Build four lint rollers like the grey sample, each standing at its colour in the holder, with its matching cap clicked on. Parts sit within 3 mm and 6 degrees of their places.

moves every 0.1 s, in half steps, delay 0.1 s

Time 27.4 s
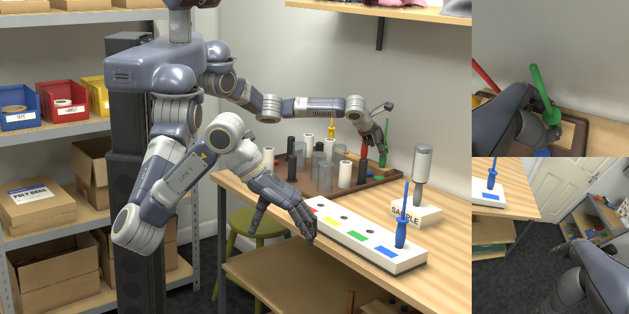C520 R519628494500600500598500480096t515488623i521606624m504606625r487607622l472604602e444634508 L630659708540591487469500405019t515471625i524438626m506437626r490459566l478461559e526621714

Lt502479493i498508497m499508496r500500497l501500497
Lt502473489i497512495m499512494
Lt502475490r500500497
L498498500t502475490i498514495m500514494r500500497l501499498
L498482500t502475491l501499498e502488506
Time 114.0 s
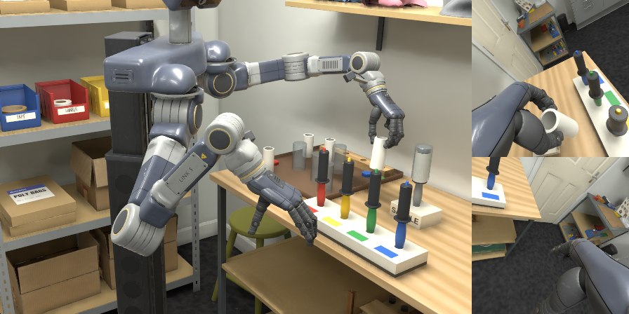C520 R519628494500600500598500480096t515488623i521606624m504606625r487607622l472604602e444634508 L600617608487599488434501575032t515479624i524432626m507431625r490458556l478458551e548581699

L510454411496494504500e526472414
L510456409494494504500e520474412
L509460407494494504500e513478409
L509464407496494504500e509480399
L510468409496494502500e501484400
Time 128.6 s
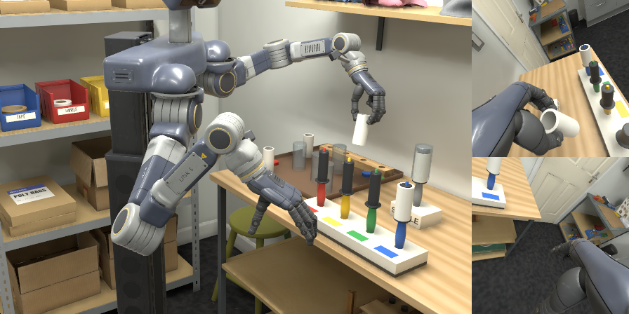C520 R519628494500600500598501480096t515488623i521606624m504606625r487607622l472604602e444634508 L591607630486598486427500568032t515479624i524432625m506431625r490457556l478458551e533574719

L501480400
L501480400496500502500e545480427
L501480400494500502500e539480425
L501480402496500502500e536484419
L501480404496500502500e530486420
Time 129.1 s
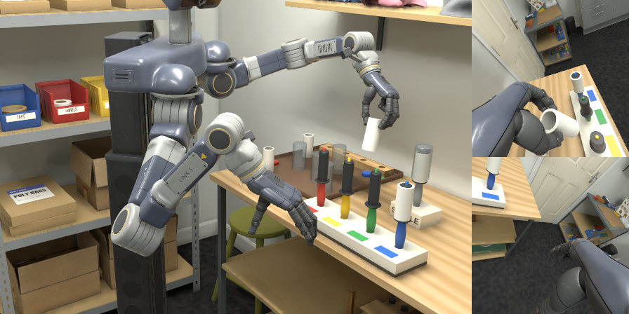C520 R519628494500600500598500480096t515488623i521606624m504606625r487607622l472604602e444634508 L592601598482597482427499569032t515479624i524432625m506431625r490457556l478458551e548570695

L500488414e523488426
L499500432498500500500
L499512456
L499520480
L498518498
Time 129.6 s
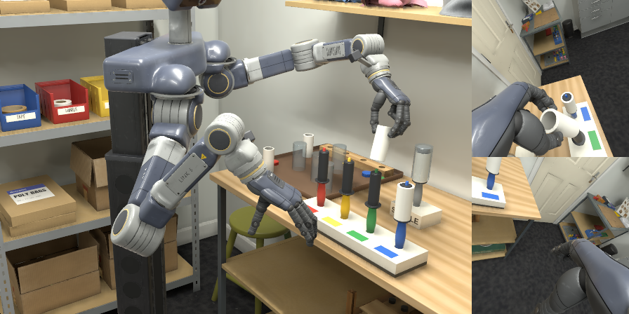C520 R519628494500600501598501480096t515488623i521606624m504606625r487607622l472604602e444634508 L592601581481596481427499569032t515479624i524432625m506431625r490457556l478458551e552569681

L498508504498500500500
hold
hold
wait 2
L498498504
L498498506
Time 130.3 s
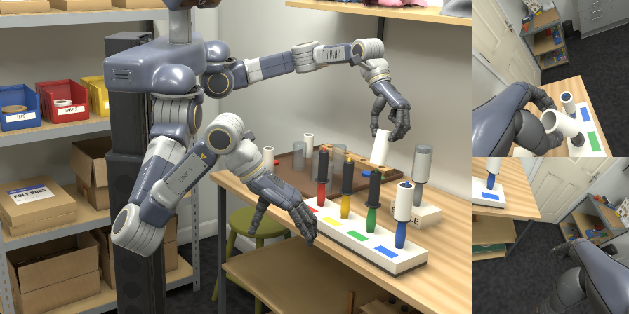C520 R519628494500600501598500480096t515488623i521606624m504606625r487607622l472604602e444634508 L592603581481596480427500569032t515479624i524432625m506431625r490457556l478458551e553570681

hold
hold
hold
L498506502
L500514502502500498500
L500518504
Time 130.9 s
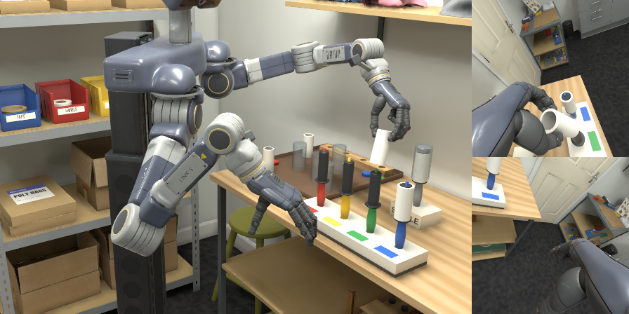C520 R519628494500600501598500480096t515488623i521606624m504606625r487607622l472604602e444634508 L593604582481596480427500569032t515479624i524432625m506431625r490457556l478458551e553571681

L498518502
L498518502
L496514502
L492506497504500498500
L485500491508500493500e499480486
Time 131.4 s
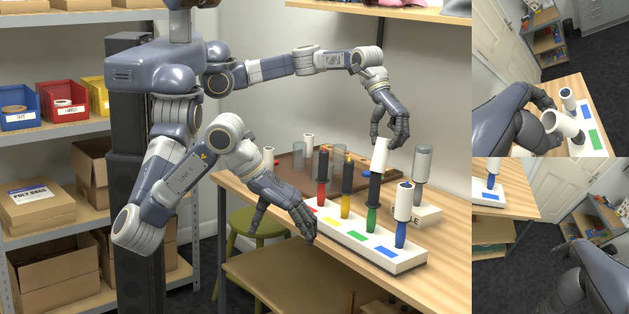C520 R519628494500600501598501480096t515488623i521606624m504606625r487607622l472604602e444634508 L593609582482596481427500569032t515479624i524432625m506431625r490457556l478458551e553573682

L481498485513500487500e497466480
L481500483519500481500
L481502483523500478500
L483504487523500480500
L490508495513500487500
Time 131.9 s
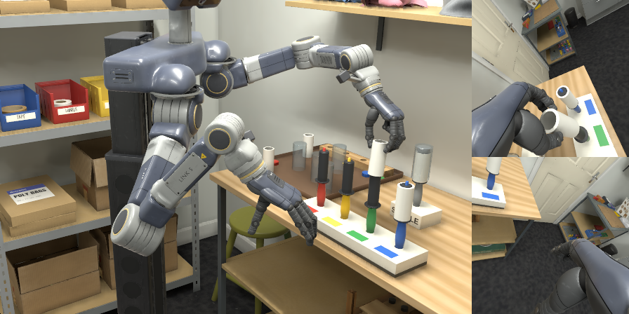C520 R519628494500600500598500480096t515488623i521606624m504606625r487607622l472604602e444634508 L589610578495600495427499569032t515479624i524432625m506431625r490457556l478458551e552565675

L498510504
hold
hold
Lt500487497i500506499
hold
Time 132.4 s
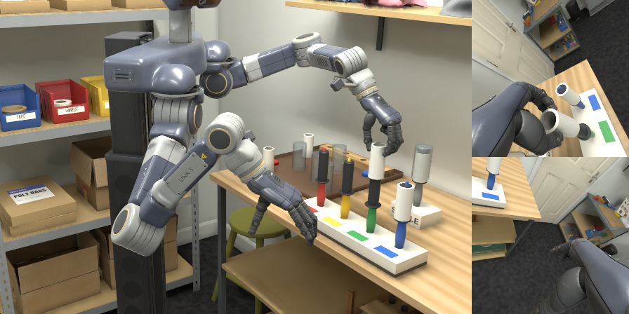C520 R519628494500600500598501480096t515488623i521606624m504606625r487607622l472604602e444634508 L589612578500600501427499569032t515479624i524432625m506431625r490457556l478458551e552563673

hold
hold
L498514502500500498500
L498532502
L498548502t502489498m499506498e504516500
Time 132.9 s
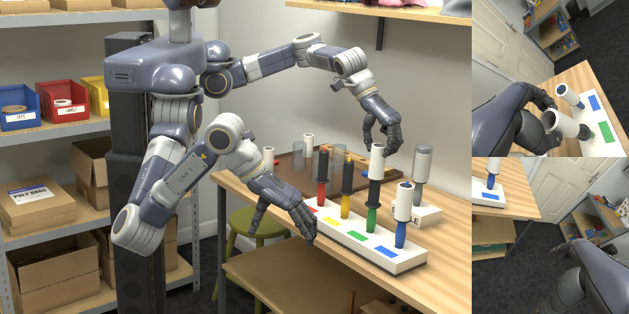C520 R519628494500600501598500480096t515488623i521606624m504606625r487607622l472604602e444634508 L589613577501600501427500569032t514478624i525431626m506431625r490457556l478458551e552564673

L498560504e506522500
L498558504e506522500
L498548502e506522498
L498534502
L496524502
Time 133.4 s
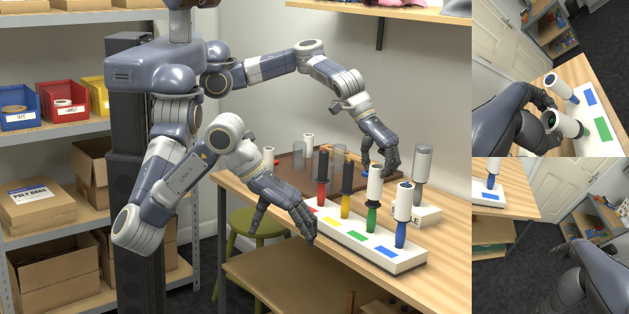C520 R519628494500600501598501480096t515488623i521606624m504606625r487607622l472604602e444634508 L589628577501600501427500569032t515478624i525431626m505431625r490457556l478458551e554569673

L498512504
hold
L498498502
hold
Lt501491499i499505499m500504499
L498500502t500497500i500502500m500501500
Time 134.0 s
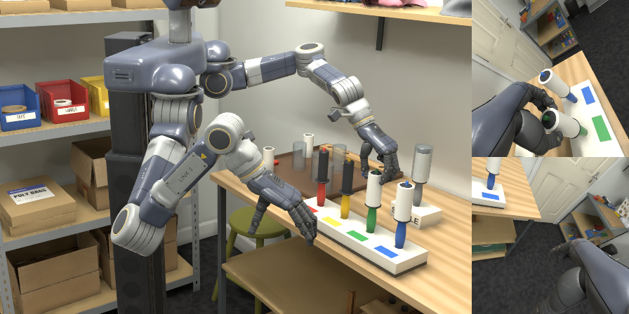C520 R519628494500600501598500480096t515488623i521606624m504606625r487607622l472604602e444634508 L589631577501600501427500569032t515479624i525431626m505431625r490457556l478458551e554571673

Lt500501500i500499500m500499500
Lt500502500i500498500m500498500
Lt500503500i500496500m500497500
L498498502t500504500i500496500m500496500
L498490502t500510500i500488500m500488500r500502504l501502502
L498472504t500507500i499490500m501489500r500501503l500501503
L499456508r500502507l501502506
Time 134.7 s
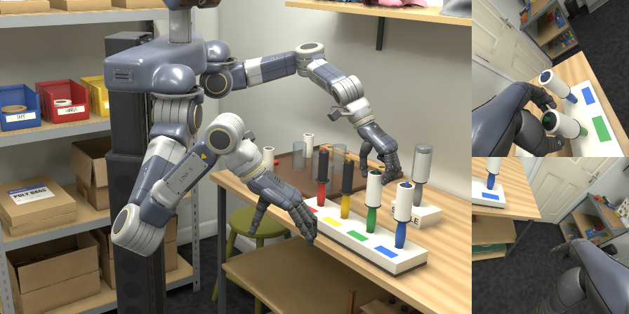C520 R519628494500600501598501480096t515488623i521606624m504606625r487607622l472604602e444634508 L588630577501600501427500569050t514487624i525422626m505422625r490458558l478459552e554571673

L496436524r500500504e489468521
L493424547t501500500r500501503l500500503e483460541
L489444577500502500500r500500502l500500502e479472570
L487476599r500500502l500500502e474490590
L488500609500502500500r500500502
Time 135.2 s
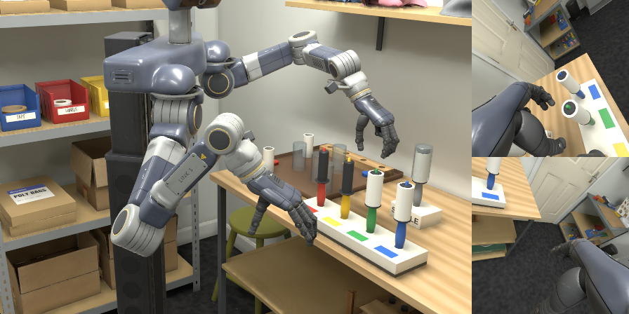C520 R519628494500600501598500480096t515488623i521606624m504606625r487607622l472604602e444634508 L587615590502600501428500569057t515489624i524417626m506417625r490459563l478460558e550563683

L488516609500504502500r500500502e471540596
L488520609500504502500e463550599
L488520609r500501501e452540592
L486520607500504500500e442530586
L486522607e434526581
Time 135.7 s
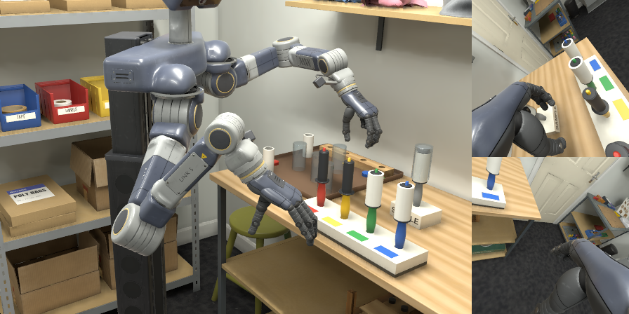C520 R519628494500600501598501480096t515488623i521606624m504606625r487607622l472604602e444634508 L584619620501600501430500571057t515489624i524417626m506417625r490459566l478461559e540571710

L488520607500504502500
L488520607
L486520607500502500500e422536558
L486520607500504500500e419534550
L488520607e423534540
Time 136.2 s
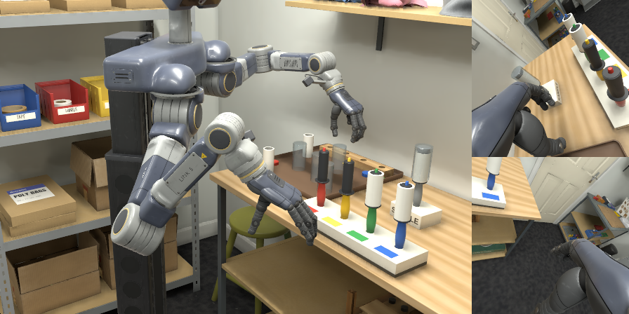C520 R519628494500600501598501480096t515488623i521606624m504606625r487607622l472604602e444634508 L581625649502600500432501573057t515489624i524417626m506417625r490460566l478461559e519580730

L488520607502504502500e424536534
L488520607e431534523
L488520607500504500500e435530517
L488520607500504500500
L488520607
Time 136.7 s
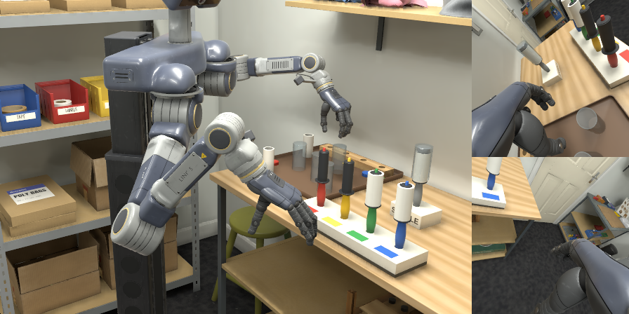C520 R519628494500600500598501480096t515488623i521606624m504606625r487607622l472604602e444634508 L577631679501600500434501576057t515489624i524417626m506417625r490460566l478461559e498590739

L488520605502504502500e458524503
L486520605e462514503
L486520607500504500500e472516500
L488520607500504500500e478514500
L488518605e488508499
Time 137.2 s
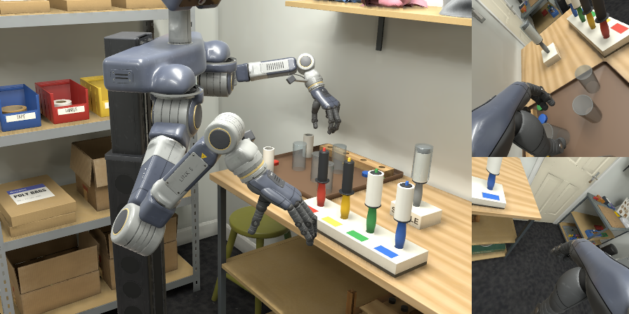C520 R519628494500600500598501480096t515488623i521606624m504606625r487607622l472604602e444634508 L574637709501600500437501578057t515489624i524417626m506417625r490460566l478461559e485597740

L488520605500502500500e494508498
L488520607500504500500e506502500
L488520605e512500499
L487518603502502500500e522496500
L487520599502502502500e528492498
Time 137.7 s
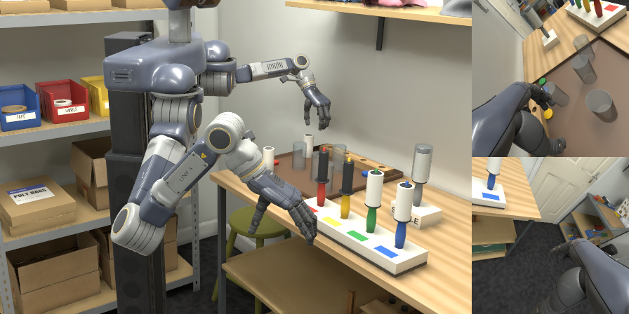C520 R519628494500600500598500480096t515488623i521606624m504606625r487607622l472604602e444634508 L571642738501600499439501579057t515489624i524417626m506417625r490460566l478461559e485599740

L490524583502502502500
L492530561502502500500
L494530534
L495524514
L496514502
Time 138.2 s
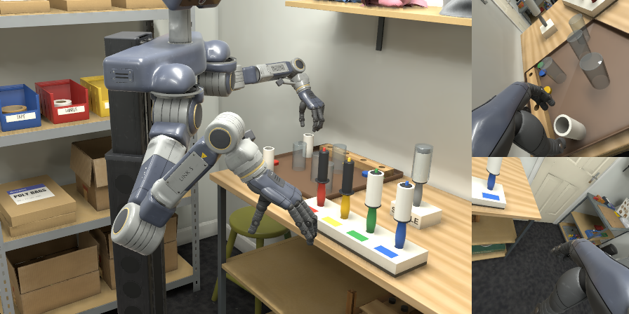C520 R519628494500600500598501480096t515488623i521606624m504606625r487607622l472604602e444634508 L569650756500600499440501580057t515489624i524417626m506417625r490460566l478461559e492599739

L498504498
hold
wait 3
L498498498
L498498496
hold
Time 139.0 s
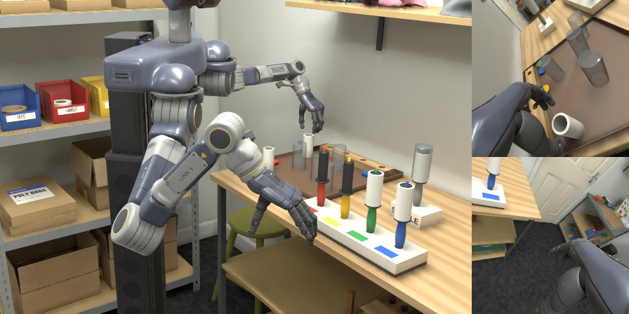C520 R519628494500600500598501480096t515488623i521606624m504606625r487607622l472604602e444634508 L569651756500600500440500580057t515489624i524417626m506417625r490460566l478461559e492600739

hold
hold
L498508500t500495500i500504500m500505500
L498520500
L498530500t500495500i500505500m500505500
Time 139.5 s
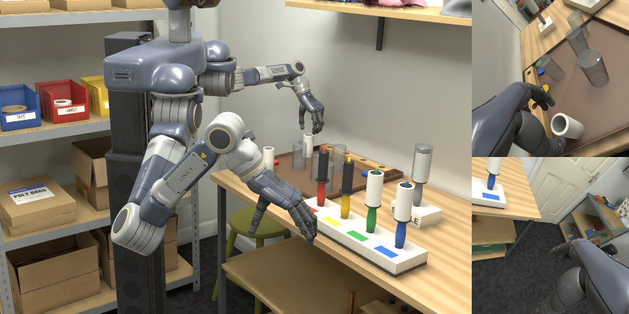C520 R519628494500600500598500480096t515488623i521606624m504606625r487607622l472604602e444634508 L569653756500600500440500580053t515487624i524419626m506419625r490460566l478461559e492601738

L498534500t500496500i500506500m500505500
L498530498t500496500i500506500m500505500
L498522498t500496500i500506500m500505500e504506500
L498514500t500496500i500507500m500505500e502500500
L498506500t500496500i500507500m500505500
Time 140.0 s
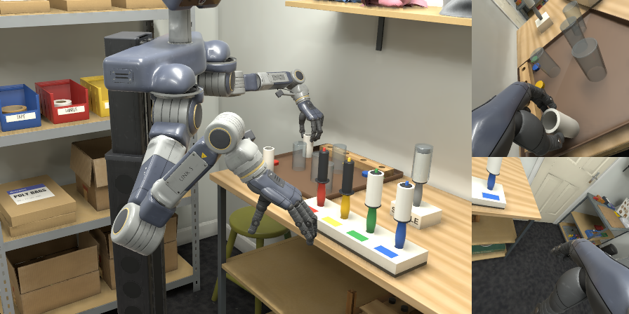C520 R519628494500600500598501480096t515488623i521606624m504606625r487607622l472604602e444634508 L569661756500600500440500580039t515481624i524428626m506427625r490460566l478461559e493604737

L498502498t500501500i500502500m500505500
Lt499500500i499503499m500501500
Lt500494499i499505499m500501499
Lt501487498i499507499m500503499r500500497l501500498
Lt502484497i499508498m500505498
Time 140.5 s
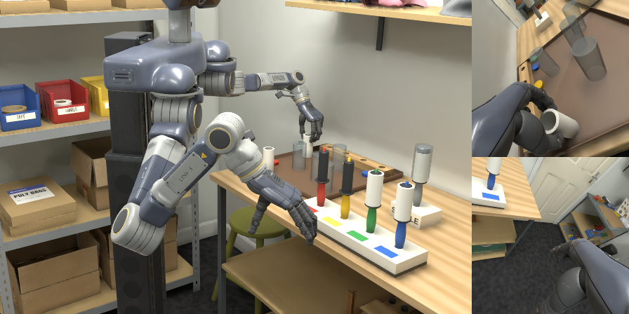C520 R519628494500600500598500480096t515488623i521606624m504606625r487607622l472604602e444634508 L569661755500600500440500580035t515481624i524431626m506430625r490460566l478461559e493604737

Lt501486497r500500497l501499497
L498488500t501486497i499509497m500506498r500500497
L500468498i499509498l501500498
L499444486r500500497l500500498
L500426466500502502500
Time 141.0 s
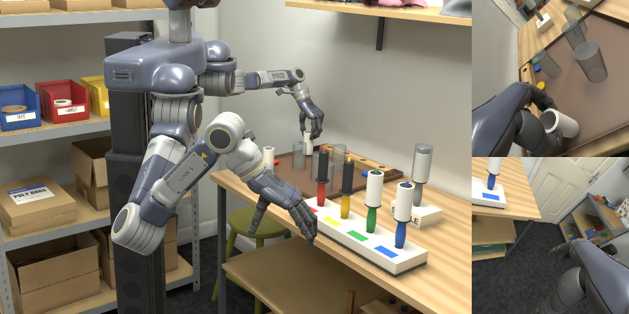C520 R519628494500600500598501480096t515488623i521606624m504606625r487607622l472604602e444634508 L569657755500600500440500580032t515479624i524432625m506431625r490460561l479460555e493603738

L502422444498502502500t502487498r500499497l500500498e481470509
L503428428496504502500e480472507
L504436417496504504500r500499497l500499498e486476505
L504440414498504504500e494478504
L506442411496504504500e500482502
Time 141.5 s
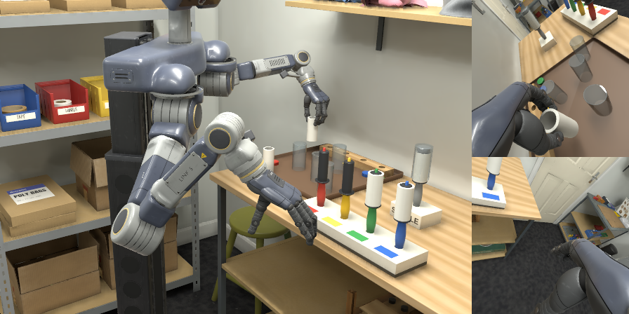C520 R519628494500600500598501480096t515488623i521606624m504606625r487607622l472604602e444634508 L570638737497600499442499582032t515479624i524432626m506431625r490459557l478459552e488596740

L505448407496504504500r500499499l500499499e508482501
L505454405496506504500e514478501
L505462401496506504500e516486499
L505468401496504504500r500498499e522486498
L507472399496504504500e532488496
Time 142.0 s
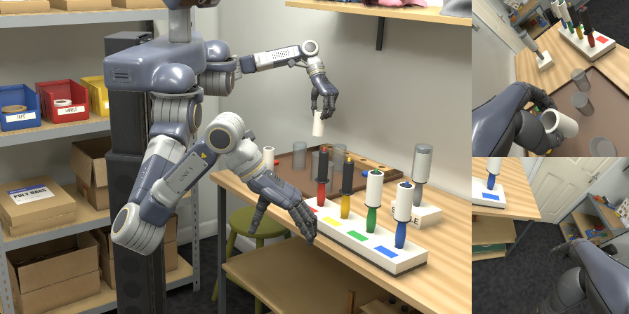C520 R519628494500600500598501480096t515488623i521606624m504606625r487607622l472604602e444634508 L572625711493600497446499584032t515479624i524432626m506431625r490458556l478458551e490591740

L505472399496506504500e536484495
L505472399496506504500e540480493
L505474399496506506500e547484489
L507472399496506504500e551482486
L507476399496504504500e555478482
